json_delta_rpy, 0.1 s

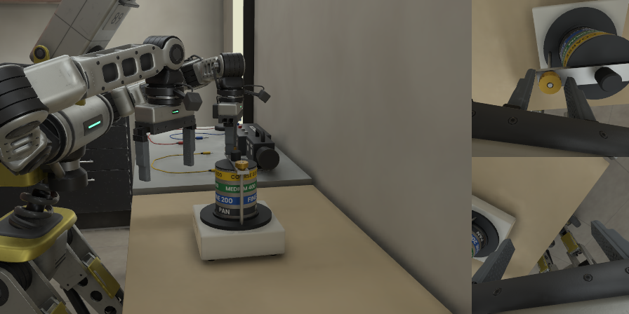R 340 -230 1053, 0 0 -100, -50 -86 0, 110. L 429 104 1010, 0 0 -100, -6 -100 0, 42. Base. Camera 537 -1068 1298, -8 96 -26, 100 8 0

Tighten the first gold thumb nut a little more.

{"left": {"grip": 0.46}}
